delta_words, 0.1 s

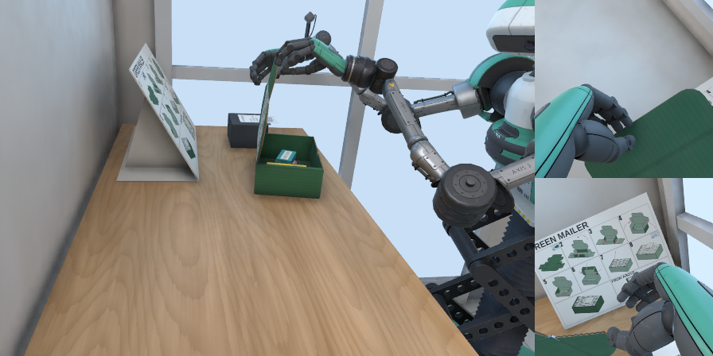R 9 239 1243, -31 55 -78, -93 -1 36, 35, tips 15 22 124, 21 72 126, 4 72 125, -12 73 122, -28 75 109. L 55 175 1025, -86 50 10, 49 87 -6, 11, tips 15 -41 124, 21 -67 126, 4 -68 126, -13 -66 123, -27 -53 110. Base. Camera 454, 3 41 91, 100 -8 0

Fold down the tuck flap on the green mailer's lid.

R left 2 down 1 tipaway 0 open 1t500500500i500500500m500500500r500500500l500500500 L right 8 down 24 near 1 tipaway 1 ccw 1 tipleft 7 close 11t501495497i499508498m500505498r500504499l500492500 B500500500
